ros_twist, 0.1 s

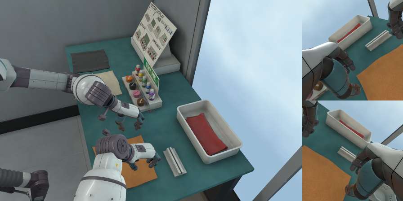R 625 -225 112, 1 0 -100, 100 4 1, 42, tips 22 27 153, 30 90 154, 6 90 155. L 632 -22 117, 1 0 -100, -99 12 -1, 43, tips 21 -27 153, 30 -89 154, 6 -90 154. Base. Camera 457 -675 968, 28 65 -70, 93 -36 4

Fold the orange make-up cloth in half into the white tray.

right_twist: {linear: {x: -0.143, y: 0.005, z: -0.091}, angular: {x: 0.00, y: 0.00, z: 0.00}}
right_gripper: {position: 0.042}
right_thumb: {thumb_x: 0.000, thumb_y: 0.000, thumb_z: 0.000}
right_index: {index_x: 0.000, index_y: 0.000, index_z: 0.000}
right_middle: {middle_x: 0.000, middle_y: 0.000, middle_z: 0.000}
left_twist: {linear: {x: -0.144, y: -0.007, z: -0.087}, angular: {x: 0.00, y: 0.00, z: 0.00}}
left_gripper: {position: 0.043}
left_thumb: {thumb_x: 0.000, thumb_y: 0.000, thumb_z: 0.000}
left_index: {index_x: 0.000, index_y: 0.000, index_z: 0.000}
left_middle: {middle_x: 0.000, middle_y: 0.000, middle_z: 0.000}
cmd_vel: {linear: {x: 0.000, y: 0.000}, angular: {z: 0.00}}
